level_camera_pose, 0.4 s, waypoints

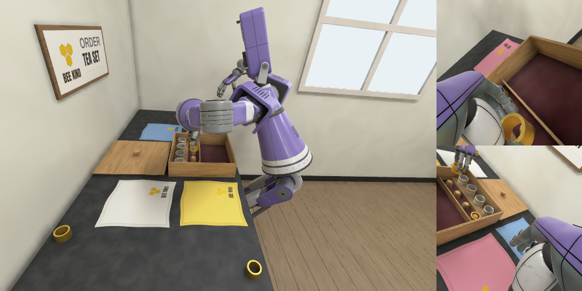R 99 366 1352, 0 100 0, -86 0 -51, 96, tips 15 -12 123, 21 106 124, 4 106 125, -13 107 122. L -73 501 887, 0 100 -1, -13 -1 -99, 37, tips 15 -20 124, 25 -72 125, 6 -73 125, -10 -42 56. Base. Camera 648, 5 49 87, 100 -10 0
R525591588500600500414500449096t500500500i500500500m500500500r500500500 L482625472500600499487499401037t500500500i500500500m500500500r500500500 B500500500

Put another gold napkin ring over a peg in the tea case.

L479632500499600500487500401022t502482496i498509498m500508497
